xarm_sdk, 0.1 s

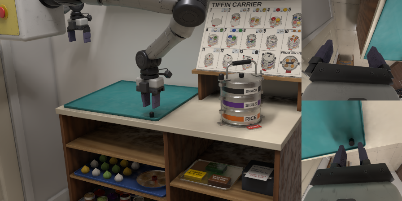R 326 -305 58, 0 0 -100, 3 -100 0, 33. L 559 300 238, 0 0 -100, 0 -100 0, 94. Base. Camera -860 -1215 532, 76 58 -29, 60 -80 -5
right.set_servo_cartesian([326.3, -304.6, 58.2, 179.9, -0.2, 1.5])
right.set_gripper_position(298)
left.set_servo_cartesian([559.0, 299.7, 238.4, 179.9, 0.0, 0.0])
left.set_gripper_position(850)
base.move(0.0, 0.0, 0.0)

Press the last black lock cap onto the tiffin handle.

right.set_servo_cartesian([325.7, -305.4, 37.2, 179.9, -0.2, 1.5])
base.move(-0.1, 0.0, 0.0)
